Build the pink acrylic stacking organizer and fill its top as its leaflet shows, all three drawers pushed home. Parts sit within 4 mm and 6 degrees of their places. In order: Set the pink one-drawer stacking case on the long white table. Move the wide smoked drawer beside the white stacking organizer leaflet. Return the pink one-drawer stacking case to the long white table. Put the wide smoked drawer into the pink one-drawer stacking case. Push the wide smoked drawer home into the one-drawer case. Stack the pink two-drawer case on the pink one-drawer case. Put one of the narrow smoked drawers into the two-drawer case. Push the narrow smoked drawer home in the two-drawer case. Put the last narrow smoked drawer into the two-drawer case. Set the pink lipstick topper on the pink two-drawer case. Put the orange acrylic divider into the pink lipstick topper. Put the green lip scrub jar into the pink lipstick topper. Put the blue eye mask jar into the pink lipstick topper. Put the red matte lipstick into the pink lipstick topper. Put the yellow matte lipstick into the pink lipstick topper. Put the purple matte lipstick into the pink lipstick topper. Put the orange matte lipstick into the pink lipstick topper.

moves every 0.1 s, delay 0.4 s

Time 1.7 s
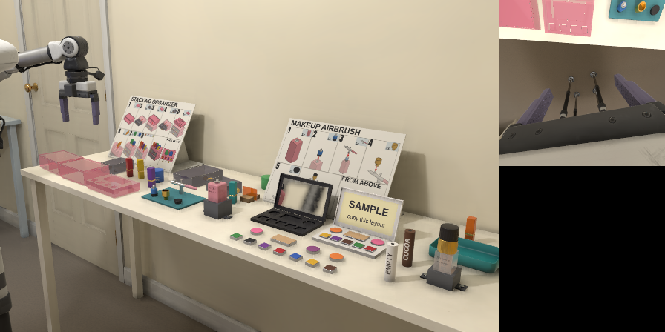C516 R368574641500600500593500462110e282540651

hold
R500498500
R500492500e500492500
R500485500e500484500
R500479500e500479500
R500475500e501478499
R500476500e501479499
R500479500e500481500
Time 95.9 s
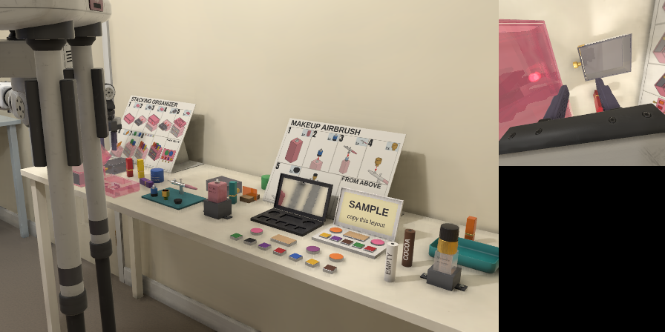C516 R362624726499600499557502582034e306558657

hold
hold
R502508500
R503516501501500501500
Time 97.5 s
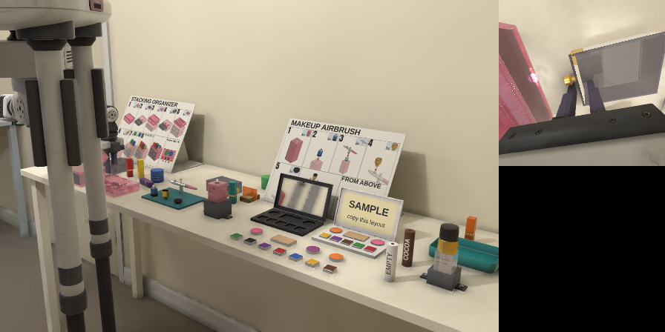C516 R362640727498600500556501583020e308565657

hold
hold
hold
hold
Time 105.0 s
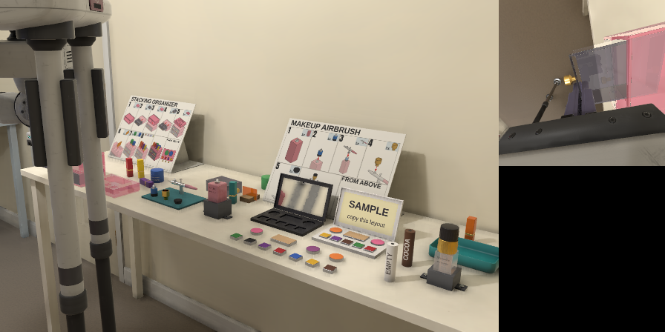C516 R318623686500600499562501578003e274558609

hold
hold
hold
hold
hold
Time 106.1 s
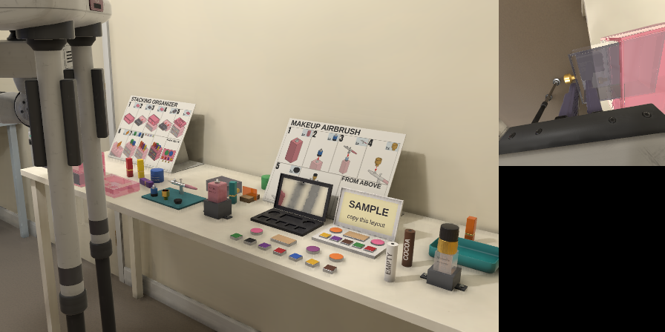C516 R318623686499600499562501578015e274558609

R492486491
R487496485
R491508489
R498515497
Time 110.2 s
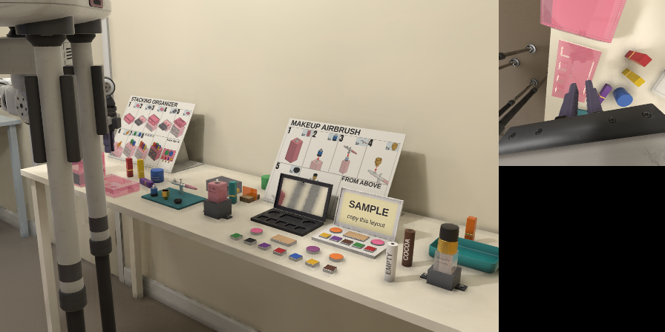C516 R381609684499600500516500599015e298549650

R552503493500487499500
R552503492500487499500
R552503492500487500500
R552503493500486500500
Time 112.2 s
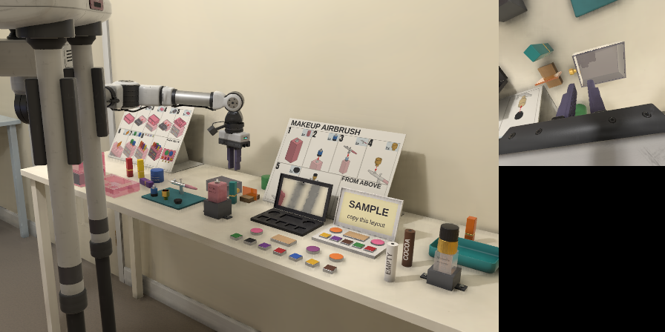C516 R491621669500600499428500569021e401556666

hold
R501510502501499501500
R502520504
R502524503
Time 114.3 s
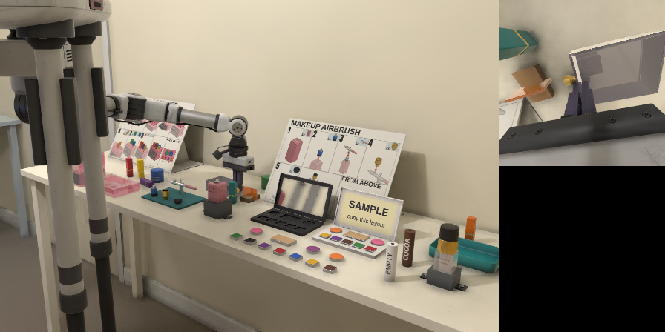C516 R492639671499600501426499568003e404565664

R499463501
R499469500
R500482500
hold
hold
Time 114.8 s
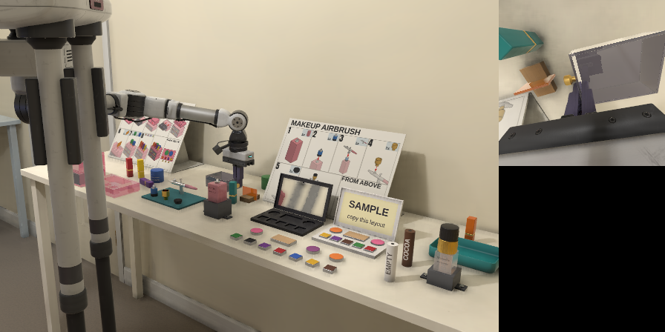C516 R492631671500600501426499568003e402559665

hold
R496486500500501500500e495498502
R490472500500503500500e489490506
R477468499500506500500
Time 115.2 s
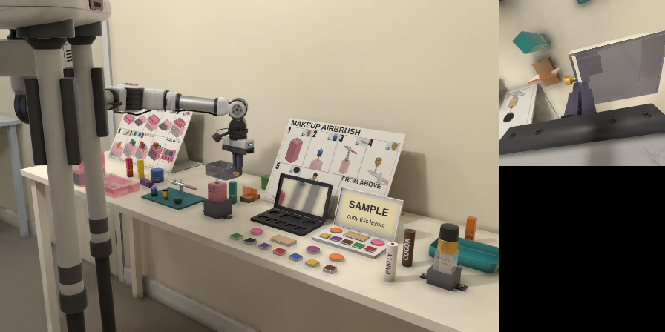C516 R492624671500600501426499568003e402557666

R462473498500509500500
R453477498500512500500
R449482497499513501500
R448485497499513501500
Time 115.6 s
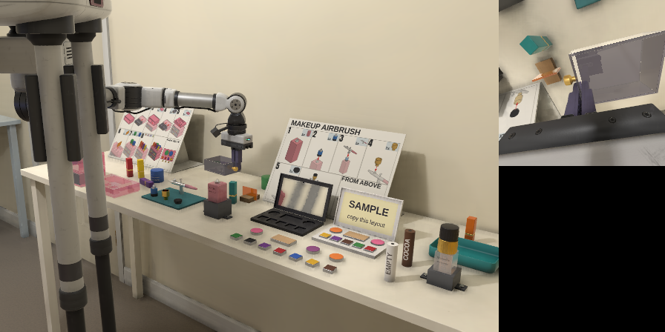C516 R489617671500600501429499570003e397553668

R448485497500513501500
R448485496500513501500
R448485496499513501500
R447486497499514500500
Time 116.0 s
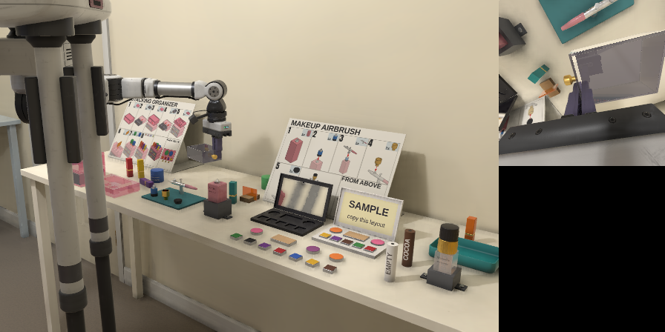C516 R468608669500600501442499581003e375548674

R447487497500514500500e447498495
R447488497500513501500
R448488497500513501500
R447489497500514501500
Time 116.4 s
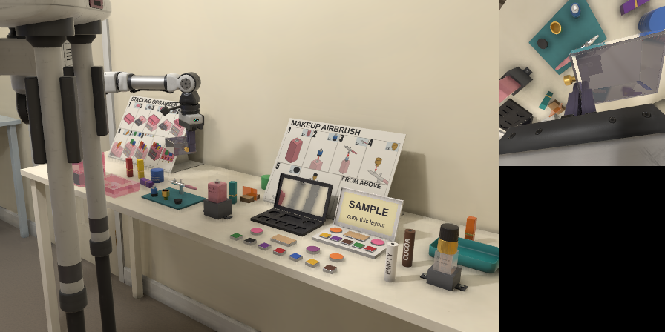C516 R446602668500600501459499591003e353545675

R446490497500514501500
R447492496499513500500
R447493496499513500500e447507472
R446494497500514501500e451509469
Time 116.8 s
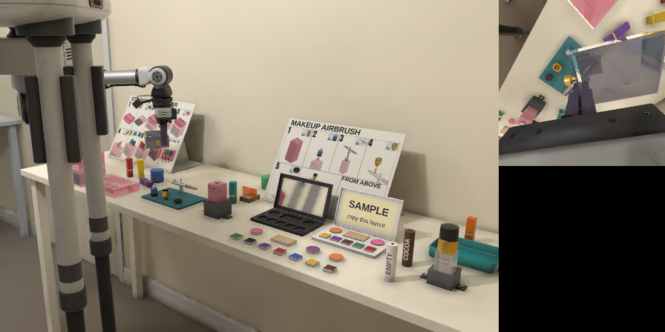C516 R423596666500600501478499598003e330544670

R446494497500514501500e452504464
R447495497500513501500e451490457
R447497496500513501500e453490452
R447498497500514500500
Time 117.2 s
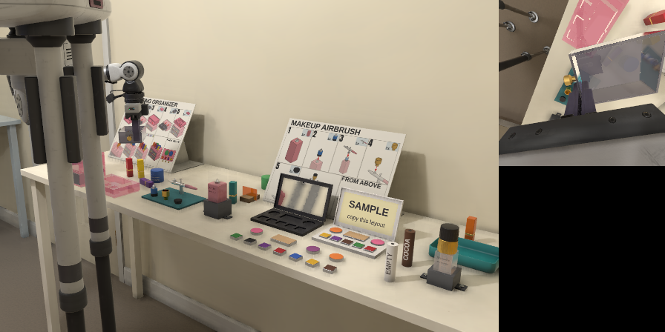C516 R400593664500600500498500600003e308546658

R447498497500514500500e462499445
R447499497500513501500e467493443
R447499496500513501500e473499443
R447500497500514501500e478507445
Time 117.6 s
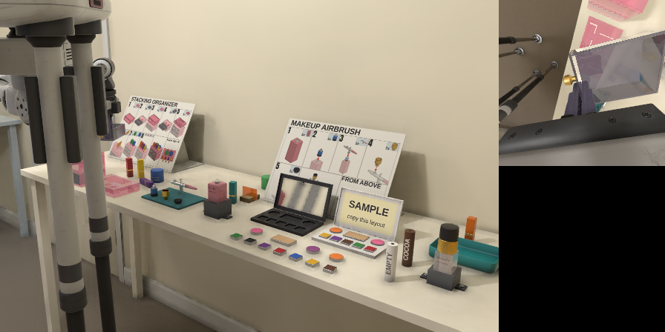C516 R377591662500600500519500598003e287545637

R447501497500514501500e483496443
R448505497500513501500e487498445
R450511497500513500500e491511450
R456523498500512500500e494520458
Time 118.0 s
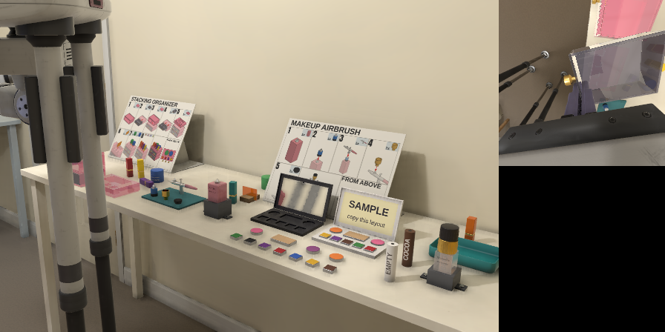C516 R353591661500600500538500592003e275546612

R464534498500509501500
R476542499500506501500
R488545500
R496538500501502500500
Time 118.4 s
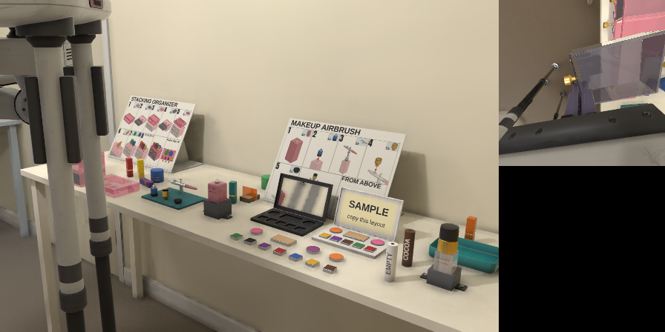C516 R331595659501600500556500583003e271549590

R499527500501501500500
R500514500
hold
hold
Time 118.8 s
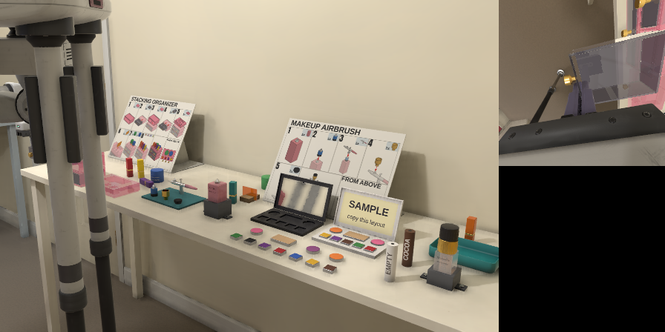C516 R322613658500600499562501578003e271559584

hold
R504504504
R508509507
R510511509500500501500
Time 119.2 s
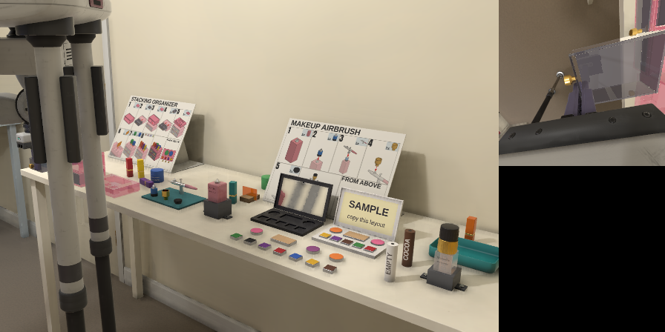C516 R321618658500600500563500578003e271560583

R509510509
R508506508e502508513
R507502507
R507500507
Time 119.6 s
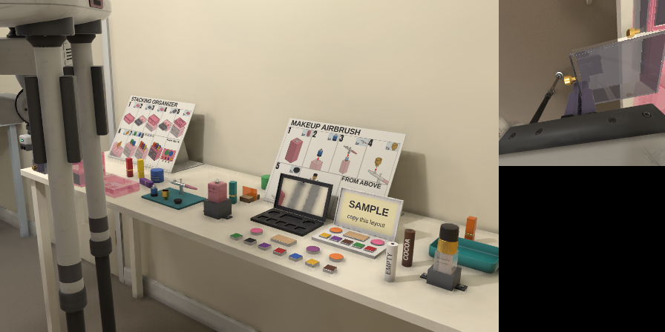C516 R324622661499600499563501578003e271562588

R505500506
hold
R501499501
hold
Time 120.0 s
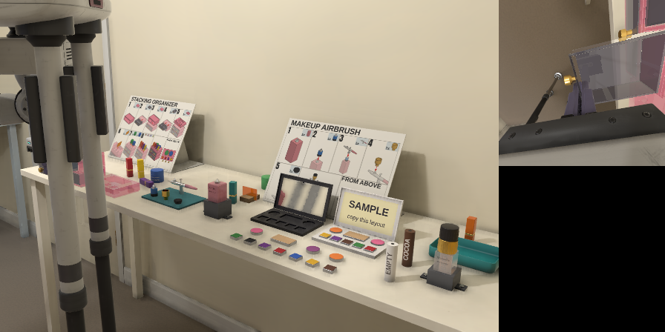C516 R327623664499600499563501578003e272564594

hold
R505500507
R510500513
R513500516
R514500516
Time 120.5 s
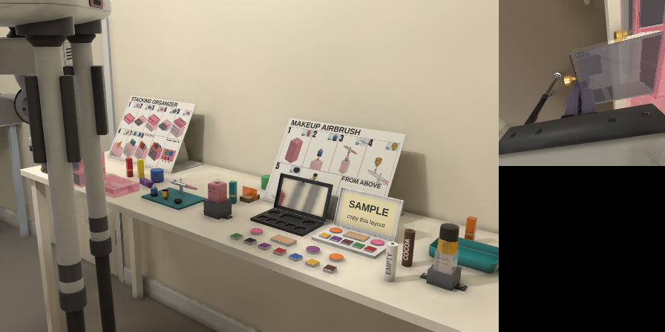C516 R328623665499600499563501578003e272564595

R514500516
R513500516
R512500515
R510500513
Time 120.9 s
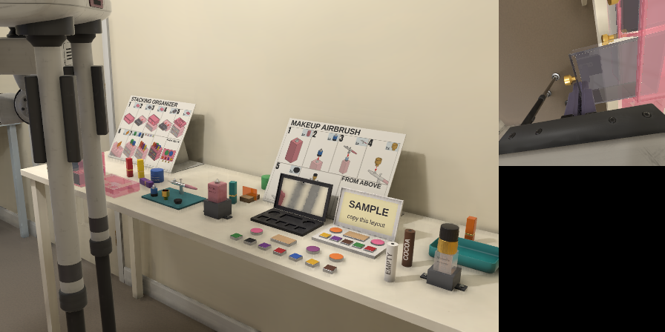C516 R333623671499600499563501578003e274564604

R506500508501500499500
hold
hold
hold
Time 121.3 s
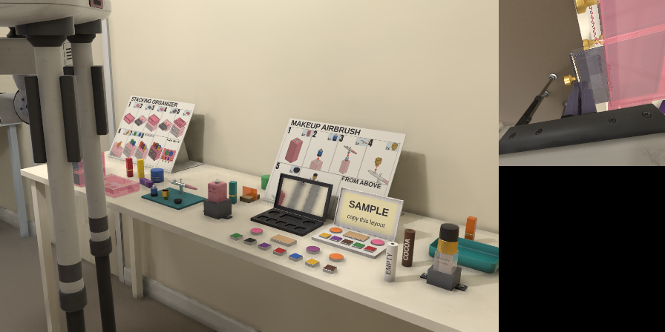C516 R338624678499600500563501578003e276564613

R500500500500500500512
hold
hold
hold
hold
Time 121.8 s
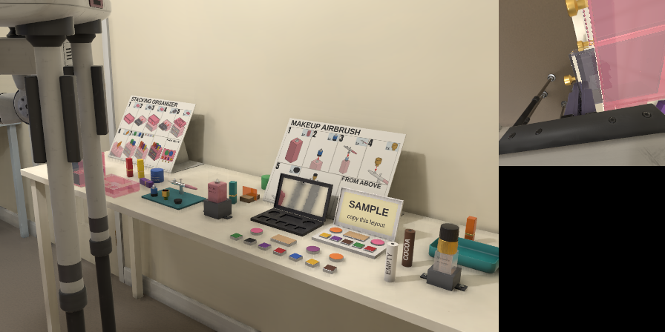C516 R339624678500600500563500578003e276565614

hold
R501493500499499500500
R501486501
R501480501e501492505
R499479499499499501500e500493503
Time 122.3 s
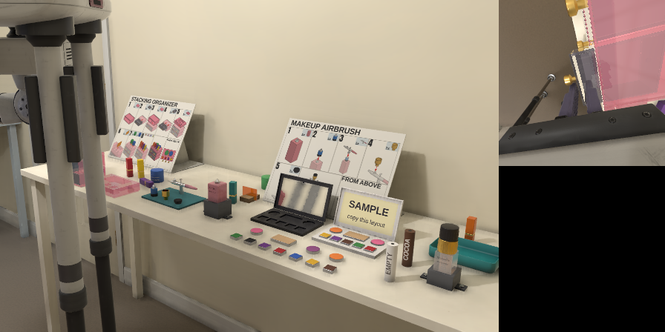C516 R339624678500600500563500578015e276565613

R493487492
R488497485
R490508488
R497515497
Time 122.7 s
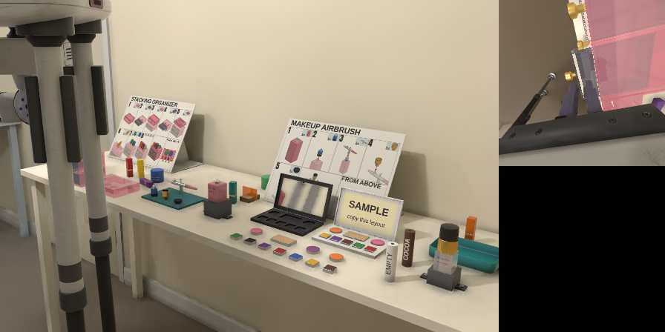C516 R339617679499600499562501579015e276562615

R505512506
R510505512
R511501513
R509500511
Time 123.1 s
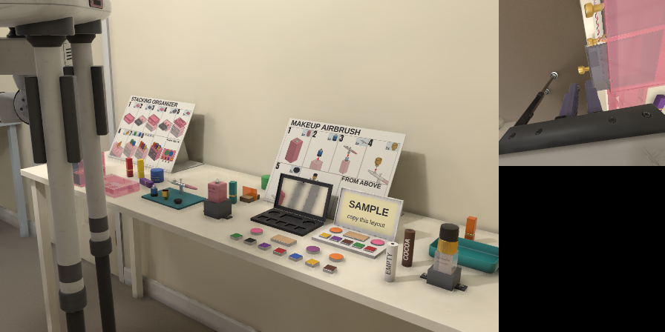C516 R335617674499600499561502579015e275563609

R507500509
R505500506
R502500503
hold
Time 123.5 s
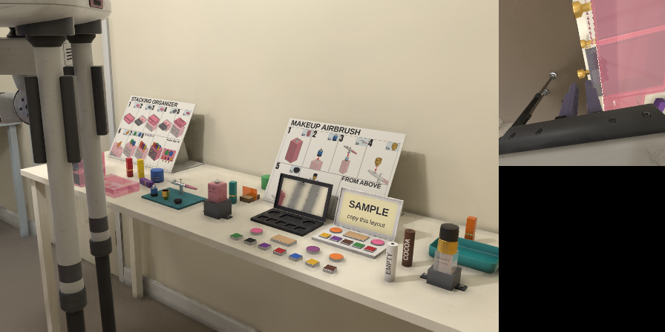C516 R339619679499600498561502579014e277563616

hold
R498497499501500500500
R496491497
R496478495501500500500
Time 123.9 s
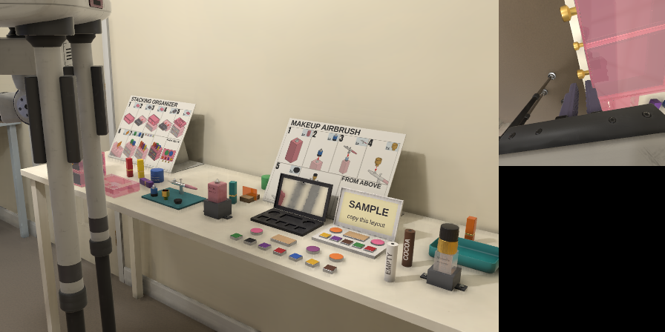C516 R341619681499600498561502579014e278563618

R499468494501500499511
R512476493
R527492492500501500524e506500516
R539505491500502500500
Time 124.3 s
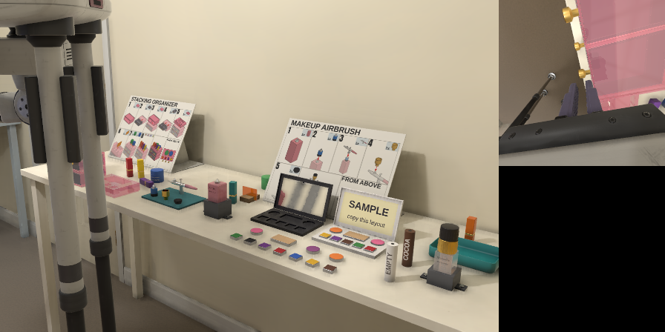C516 R340616680499600499561501579015e277560616

R544512490500502500538
R546516488
R545518489500501499535
R537525491e519518525
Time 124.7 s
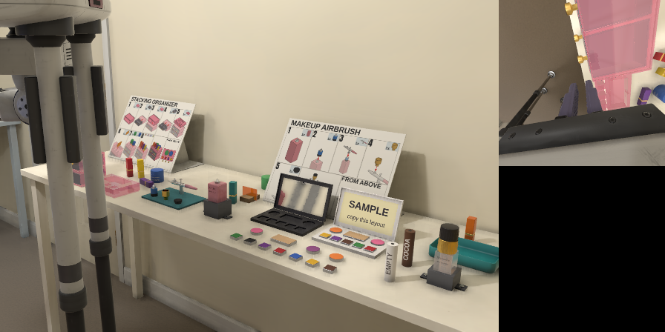C516 R347609677499600500562500578015e279559622

R528531493500501499500
R516529496
R507522499
R502512500
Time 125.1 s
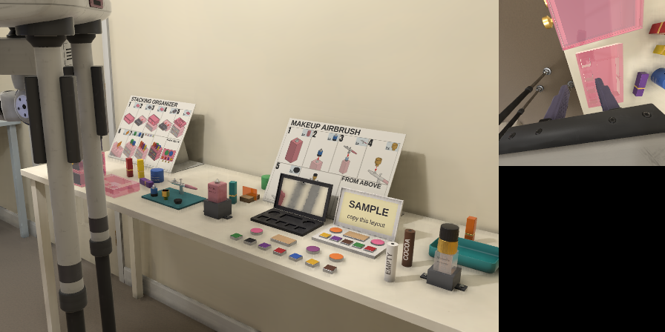C516 R367616673499600501564500577060e287564635

hold
hold
hold
R500509498
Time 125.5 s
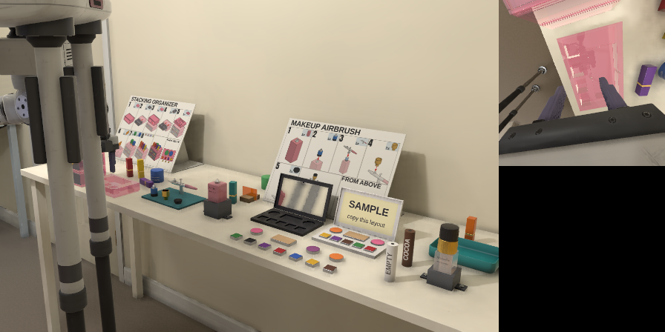C516 R373628671500600500564500577060e289569637

R500518497499500500500
R500520498
R500517499
R500515500500500501500
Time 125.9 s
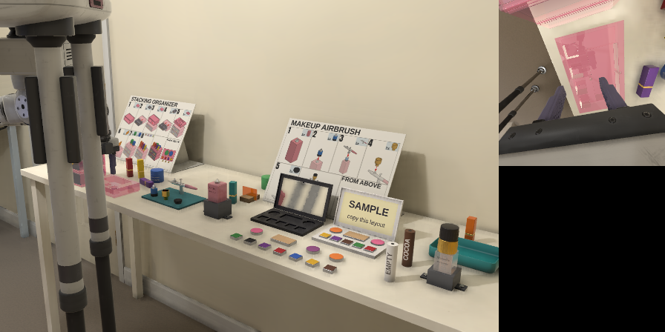C516 R373628671500600501564499577060e289569637

R500513500e502509499
R500508500e501507498
hold
hold
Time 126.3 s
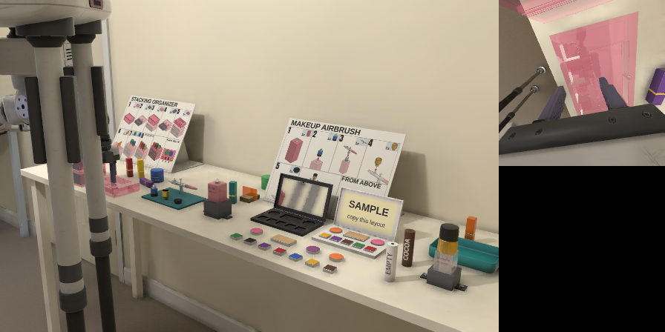C516 R373637670499600500564501577060e290572637

hold
R500500500500500500460
R500500500500500500460
R500500500500500500460
hold
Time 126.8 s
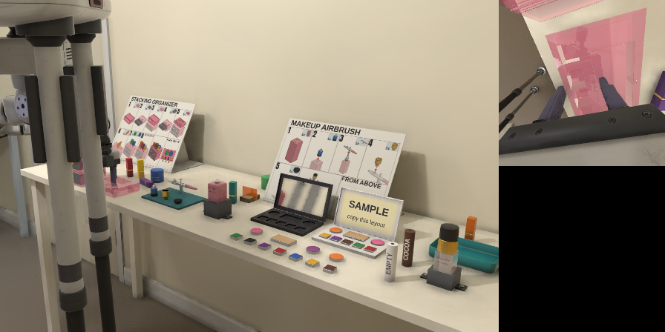C516 R373639670499600500564501577060e290574636

R500500500500500500460
R500500500500500500490
R500500500500500500490
R500500500500500500490
hold
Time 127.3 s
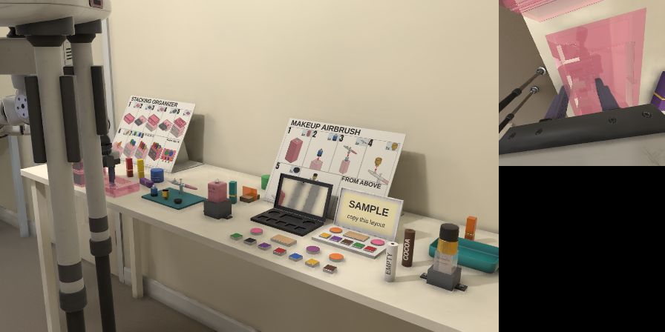C516 R373639670499600500564501577046e290574636

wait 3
R500484500
R499469500
R500463500
R500467500
R500480500
R500493500
R500498500
